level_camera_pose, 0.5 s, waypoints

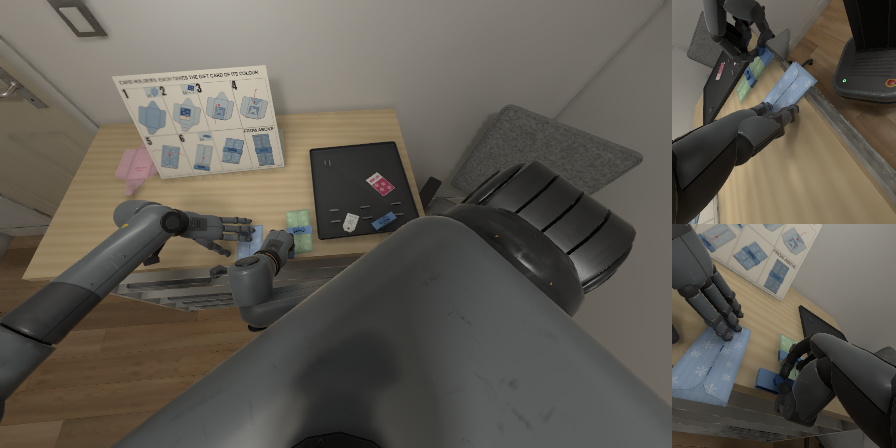R -154 628 229, 0 100 6, 20 -6 98, 0, tips 17 35 107, 25 55 108, 6 44 64, -13 42 57. L -362 653 285, -28 94 21, -95 -24 -19, 48, tips 71 -87 87, 34 -146 92, 6 -156 97, -22 -148 93. Base. Camera 1528, 0 89 45, 100 0 0
R462657307500600506520494598000t500500500i500500500m500500500r500500500 L409663321472594521405476481048t500500500i500500500m500500500r500500500 B500500500

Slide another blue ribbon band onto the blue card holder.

R441663291500600507522493597000t501505498i500495497m500500501 L409664321470593521406473481045i500501502m500503503r500501500
